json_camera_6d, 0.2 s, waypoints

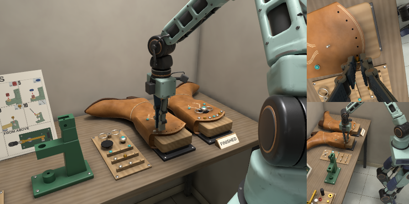R 24 78 865, -1 91 42, 48 37 -79, 11. Base. Camera 1345, 0 -91 -42
{"arm": {"position": [0.024, 0.078, 0.865], "rotation": [0.877, -0.198, 0.439, 0.481, 0.375, -0.793], "gripper": 0.011}, "base": [0.000, 0.000, 0.000]}

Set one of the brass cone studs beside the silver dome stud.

{"arm": {"position": [0.024, 0.080, 0.867], "rotation": [0.876, -0.202, 0.437, 0.481, 0.377, -0.791], "gripper": 0.000}, "base": [0.000, 0.000, 0.000]}
